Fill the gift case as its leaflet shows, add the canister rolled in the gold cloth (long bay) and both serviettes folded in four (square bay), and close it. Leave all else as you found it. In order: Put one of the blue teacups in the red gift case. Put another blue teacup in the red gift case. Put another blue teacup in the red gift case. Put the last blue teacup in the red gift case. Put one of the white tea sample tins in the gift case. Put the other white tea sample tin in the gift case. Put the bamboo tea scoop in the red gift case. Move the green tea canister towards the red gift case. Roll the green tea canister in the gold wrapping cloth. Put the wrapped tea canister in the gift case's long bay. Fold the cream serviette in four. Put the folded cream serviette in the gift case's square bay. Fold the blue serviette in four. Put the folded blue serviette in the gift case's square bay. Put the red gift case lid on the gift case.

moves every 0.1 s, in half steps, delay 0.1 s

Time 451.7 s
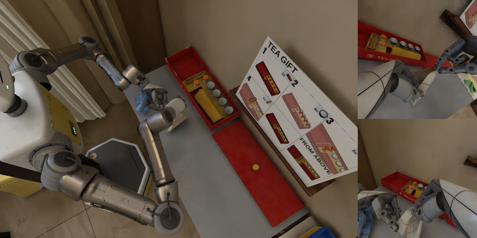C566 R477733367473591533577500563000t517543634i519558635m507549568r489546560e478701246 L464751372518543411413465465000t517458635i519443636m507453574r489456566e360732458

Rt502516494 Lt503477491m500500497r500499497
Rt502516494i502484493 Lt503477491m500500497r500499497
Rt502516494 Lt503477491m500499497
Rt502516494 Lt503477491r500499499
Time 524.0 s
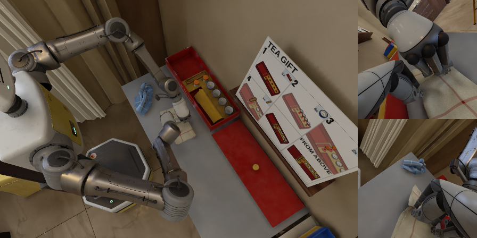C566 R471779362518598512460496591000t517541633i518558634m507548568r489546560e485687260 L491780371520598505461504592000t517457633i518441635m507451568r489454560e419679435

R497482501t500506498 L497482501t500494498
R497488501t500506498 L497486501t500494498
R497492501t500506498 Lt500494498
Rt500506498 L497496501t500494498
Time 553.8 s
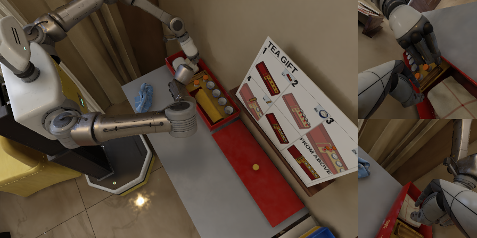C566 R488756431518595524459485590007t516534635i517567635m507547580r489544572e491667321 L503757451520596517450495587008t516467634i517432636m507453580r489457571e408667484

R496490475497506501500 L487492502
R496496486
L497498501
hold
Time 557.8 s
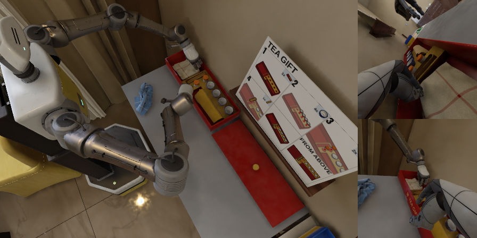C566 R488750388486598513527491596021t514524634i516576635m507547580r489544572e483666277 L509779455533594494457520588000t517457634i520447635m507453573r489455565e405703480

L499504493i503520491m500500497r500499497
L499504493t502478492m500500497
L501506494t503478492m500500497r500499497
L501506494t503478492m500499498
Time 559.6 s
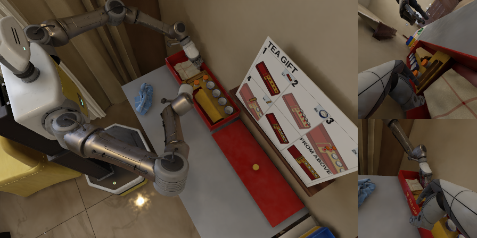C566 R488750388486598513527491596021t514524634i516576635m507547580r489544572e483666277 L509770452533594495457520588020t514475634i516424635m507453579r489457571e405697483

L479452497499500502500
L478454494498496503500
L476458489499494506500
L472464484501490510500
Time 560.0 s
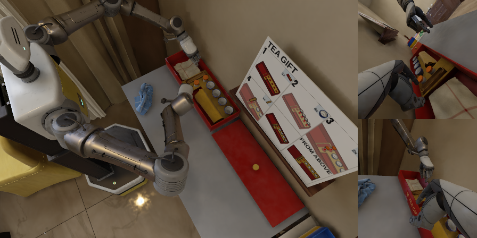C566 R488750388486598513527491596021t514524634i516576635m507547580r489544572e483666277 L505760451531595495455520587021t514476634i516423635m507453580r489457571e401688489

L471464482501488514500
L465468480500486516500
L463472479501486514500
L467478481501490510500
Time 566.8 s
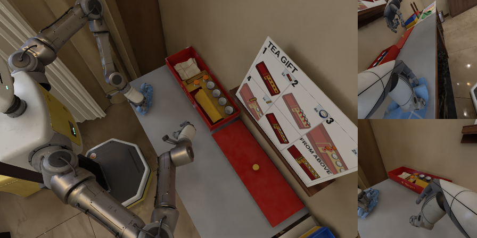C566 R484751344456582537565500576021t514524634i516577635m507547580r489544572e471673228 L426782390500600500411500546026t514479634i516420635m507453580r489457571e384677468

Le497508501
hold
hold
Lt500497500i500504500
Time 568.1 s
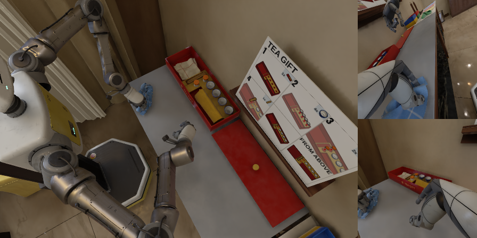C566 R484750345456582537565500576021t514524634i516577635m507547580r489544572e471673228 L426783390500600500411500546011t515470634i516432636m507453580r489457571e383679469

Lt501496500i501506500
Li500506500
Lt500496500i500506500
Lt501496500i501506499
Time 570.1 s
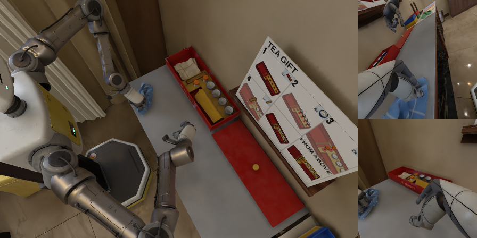C566 R484750345456582537565500576021t514524634i516577635m507547580r489544572e471673228 L426783390500600500411500546000t517458635i518444636m507453574r489456566e383679469

Lt503476491m500500497r500499497
Lt503476491m500500497r500499497
Lt503476491m500500497
Lt503476491m500499498r500499498
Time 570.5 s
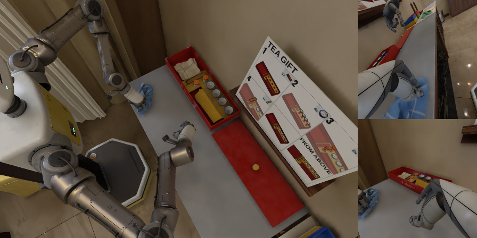C566 R484750345456582537565500576021t514524634i516577635m507547580r489544572e471673228 L426783390500600500411500546000t517458635i518443636m507453570r489455562e383679469

Lt503476491m500499498
Lt503476490m500499499r500498499
Lt503476490
Lt503476490
Lt503476491
Lt503476491
Lt503476491
Lt503476490
Lt503476490
Lt503476490
Lt503476491
L500494500t503476491
L500484500t503476491
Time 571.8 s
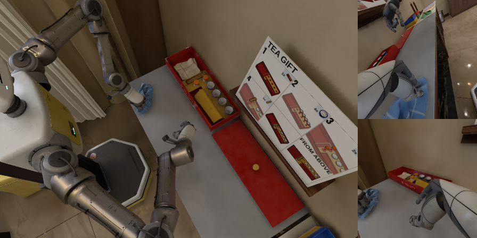C566 R484750345456582537565500576021t514524634i516577635m507547580r489544572e471673228 L426783390500600500411500546000t517458635i518443636m507452568r489453560e383679469

L498472499t503476490
L498462499t503476490
L500458500t503476490
L502456501499500502500t503476491e505452496
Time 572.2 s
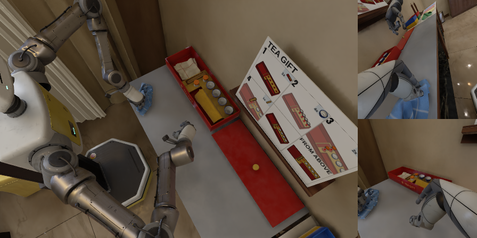C566 R484750345456582537565500576021t514524634i516577635m507547580r489544572e471673228 L427778390500600500411500546000t517458635i518443636m507452568r489453560e383674469

L504458500t503476491
L507458499497500501500t503476491
L512460500496500503500t503476490
L513460501496498503500t503476490
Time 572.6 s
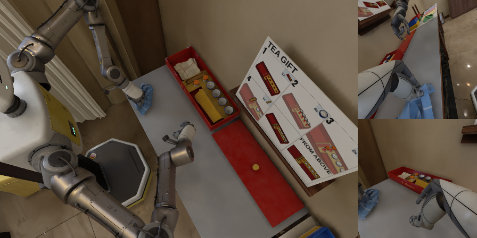C566 R484750344456582537565500576021t514524634i516577635m507547580r489544572e472673228 L428769390500600499411500546000t517458635i518443636m507452568r489453560e383665469

L519460499496498503500t503476490
L522462498495498502500t503476491
L526462499t503476491
L526462499497498501500t503476491
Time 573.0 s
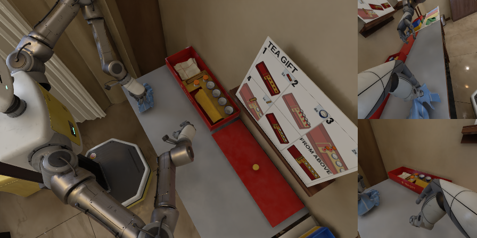C566 R484750345456582537565500576021t514524634i516577635m507547580r489544572e471673228 L432760390498600496411500545000t517458635i518443636m507452568r489453560e382657468

L527464497496498503500t503476490e511460485
L529464498495498502500t503476490e509460484
L528464500495498502500t503476490e505464487
L526464499495496502500t503476491
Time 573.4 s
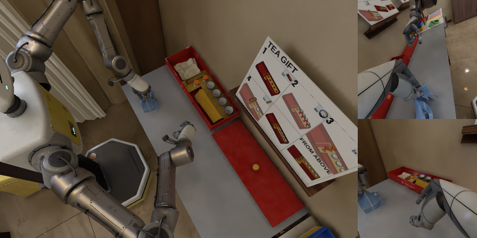C566 R484750345456582537565500576021t514524634i516577635m507547580r489544572e471673228 L439753389496600493410500544000t517458635i518443636m507452568r489453560e384649465

L524466498495496502500t503476491
L524468498495496502500t503476491
L527466497495496502500t503476490
L528468495495496502500t503476490
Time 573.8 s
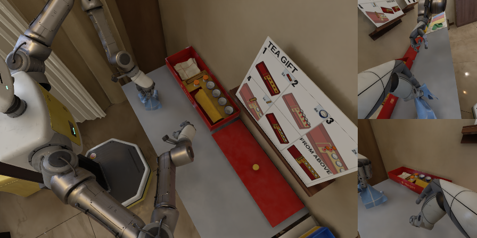C566 R484750345456582537565500576021t514524634i516577635m507547580r489544572e471673228 L445746389495599489409500542000t517458635i518443636m507452568r489453560e385642463

L528468495495494502500t503476490
L529468498495494502500t503476491
L530468496495496502500t503476491
L530470496495496502500t503476491
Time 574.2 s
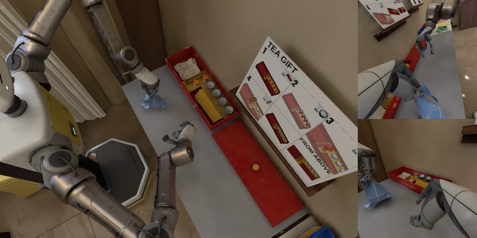C566 R484750345456582537565500576021t514524634i516577635m507547580r489544572e471673228 L451739387494599484408500538000t517458635i518443636m507452568r489453560e386637459

L525474496495496502500t503476490
L521478496t503476490
L513486498497498501500t503476490
Lt503476491
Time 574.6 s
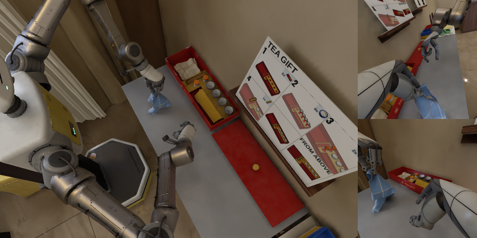C566 R484750344456582537565500576021t514524634i516577635m507547580r489544572e471673228 L457734386493598481407500536000t517458635i518443636m507452568r489453560e388632456

Lt503476491
Lt503476491
Lt503476490
Lt503476490
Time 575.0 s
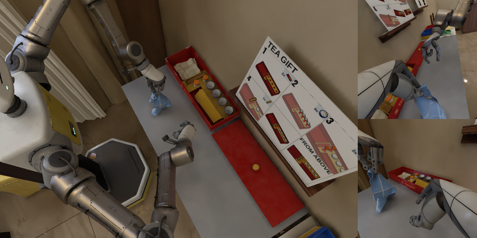C566 R484750345456582537565500576021t514524634i516577635m507547580r489544572e471673228 L458733386492598480407500536000t517457635i518443636m507452568r489453560e388632455

Lt503476490
Lt503476491
Lt503476491
Lt503476491
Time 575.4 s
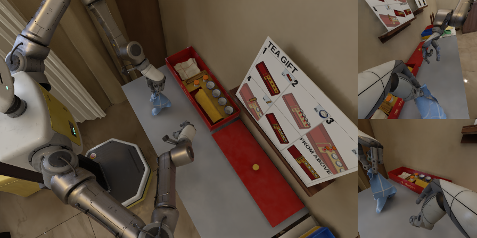C566 R484750344456582537565500576021t514524634i516577635m507547580r489544572e471673228 L458733386492598480407500536000t517458635i518443636m507452568r489453560e388632455

Lt503476490
Lt503476490
Lt503476490
Lt503476491
Lt503476491
R496498500500502500500t501504500i500498500 L497496501500498500500t503476491
R495498497502506501500t501505500i500496500 L501494498500494500500t503476490
R495496493503510502500i500496500 L504490497500486500500t503476490
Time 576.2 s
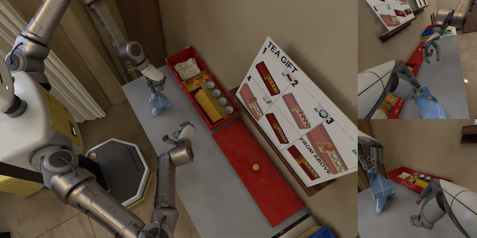C566 R484750344457582538566500575019t515526634i516576635m507547580r489544572e471673228 L458733386493598480406500534000t517457635i518443636m507452568r489453560e388631455

R495496488503514502500t500503500i500498500 L507486495498480499500t503476490
R494494485503518502500t500500499i500501500 L509484492498476499500t503476491
R493494487505518503500t500501500i500499500 L509484492497472501500t503476491
R496494486505520503500t501507499i501493499m500500499r500500499 L511484492497472501500t503476491e511492488
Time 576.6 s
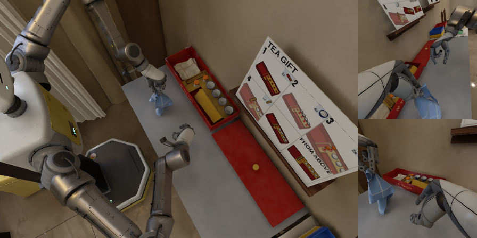C566 R484749342460580545575500566015t515530634i517574635m507547580r489544572e466681220 L461729384496597477401500517000t517458635i518443636m507452568r489453560e389630454

R495494488505520503500t501513497i502486497m500500496r500500497 L511486492498474499500t503476490e512492486
R493494487505520503500t500498500i499500500m500500499r500500499 L511486492497474498500t503476490e512494486
R492494486505518503500m500500502r500500501 L511484492497472498500t503476490e515496486
R492494486505518503500 L511484492498472499500t503476491e516494484
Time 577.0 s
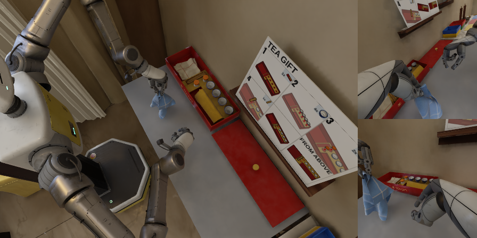C566 R484748339465578553583499556006t516535633i517567634m507547578r489544570e461686216 L464727383501597475400500499000t517458635i518443636m507452568r489453560e390629452

R492494489505520503500 L511486492497472501500t503476491
R492494489505520503500 L512488491497474501500t503476491
R492492489505518503500 L511488492498474499500t503476491
R491494488505518503500 L511490492498474499500t503476490
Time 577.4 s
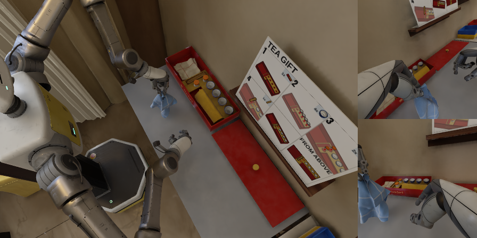C566 R483747336472574561591500542014t515530634i516571635m507547581r489544571e454692210 L468724381506596473403500476000t517457635i518443636m507452568r489453560e394627448

R491494488506520501500 L511490492498472499500t503476490
R491492488506520501500 L511490492499472497500t503476490e523492472
R491492488506520501500 L512488491497474496500t503476491e523492472
R491492488506518501500 L512488491497474496500t503476491
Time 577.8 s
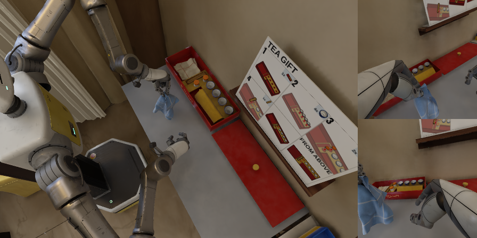C566 R482745334480572567596499530014t515529634i516571635m507547581r489544571e450697208 L471722379512596473409500459000t517458635i518444636m507452568r489453560e397626444

R490492490506518501500 L511490492499472497500t503476491
R492494489506520501500 L511492492498472499500t503476491
R491492488506520501500 L512492491498474499500t503476491
R488492489506520501500 L512492491499474497500t503476490e523492463
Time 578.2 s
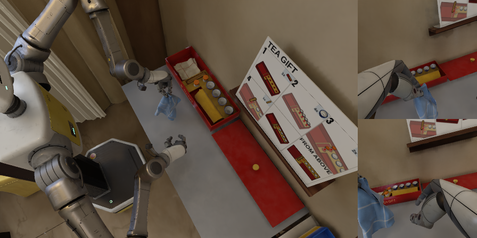C566 R481744331489568572599500515014t515529634i516571635m507547581r489544571e444703205 L474721377519595474419500441000t517457635i518443636m507452568r489453560e402625438

R490492490507518499500 L510492490497472496500t503476490e522492462
R490492490507518499500 L509492492497474498500t503476490
R491494492504514500500e488518500 L508494493498480499500t503476491
R492494498502510501500 L505496496500486500500t503476491
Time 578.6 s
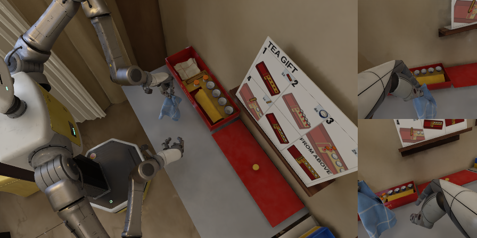C566 R480742329499564577600500502014t515529634i516571635m507547581r489544571e439709204 L478719375525594477432500427000t517457635i518444636m507452568r489453560e406623431

R496496500 Lt503476491
Lt503476490
Lt503477490
Lt503477490
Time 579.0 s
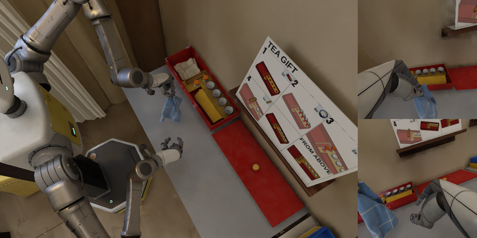C566 R479742329501564577600500499014t515529634i516571635m507547581r489544571e438710204 L478719375526594478435500424000t517457635i518443636m507452568r489453560e407623428

Lt503476491
L497498501t503476491
Lt503476491
Lt503476491
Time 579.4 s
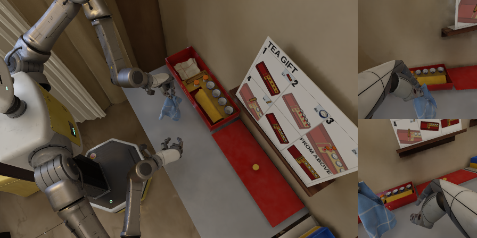C566 R479742329501564577600500499014t515529634i516571635m507547581r489544571e438710204 L478719375525594478435500424000t517458635i518444636m507452568r489453560e407623428

Lt503476491
Lt503476491
Lt503476491
Lt503476491
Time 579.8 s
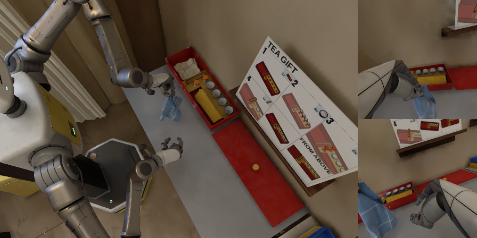C566 R479742329501564577600500499014t515529634i516571635m507547581r489544571e438710204 L478719375526594478435500424000t517457635i518444636m507452568r489453560e407623428

Lt503476490
Lt503476490
Lt503476490
Lt503476491
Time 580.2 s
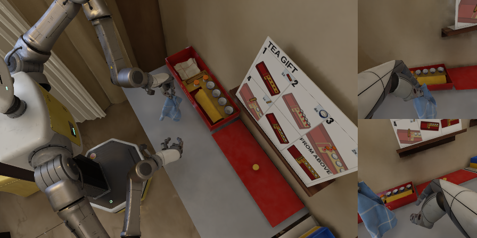C566 R479742329501564577600500499014t515529634i516571635m507547581r489544571e438710204 L478719375526594478435500424000t517457635i518444636m507452568r489453560e407623428

Lt503476491
Lt503476491
Lt503476491
Lt503476490
Lt503476490
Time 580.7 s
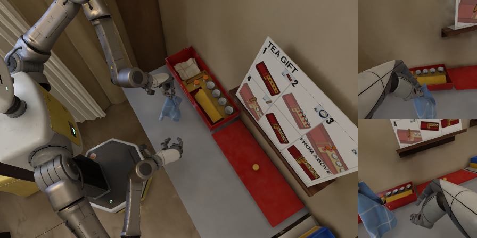C566 R479742329501564577600500499014t515529634i516571635m507547581r489544571e438710204 L478719375525594478435500424000t517457635i518444636m507452568r489453560e407623428

Lt503476490
Lt503476491
Lt503476491
R496496507503504499500 Lt503476491
R496496516504508500500 Lt503476491
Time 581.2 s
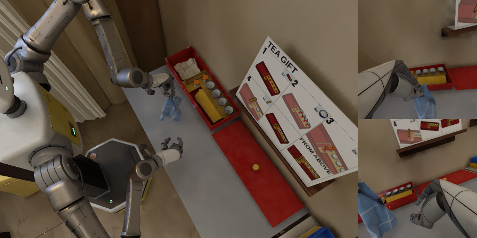C566 R479742329501564577600500498014t515529634i516571635m507547581r489544571e438710204 L478719375525594478435500424000t517457635i518444636m507452568r489453560e407623428

R493494528506512501500e515542531 Lt503476490
R494492536508514502500e530532540 Lt503476490
R495492538508516502500e542524547 Lt503476490
R494494540508518502500e540532552 Lt503476491
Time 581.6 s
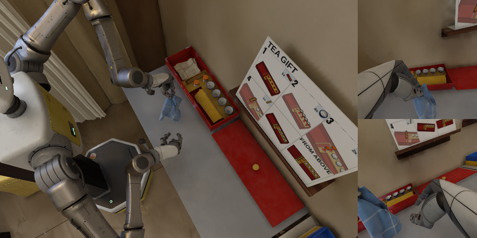C566 R479741335508560580599502489014t515529634i516571635m507547581r489544571e441718210 L478719375526594478435500424000t517457635i518444636m507452568r489453560e407623428

R494494540507516504500 Lt503476491
R495494541505512503500 Lt503476491
R495494541504512505500 Lt503476491
R495494541504512505500 Lt503476490
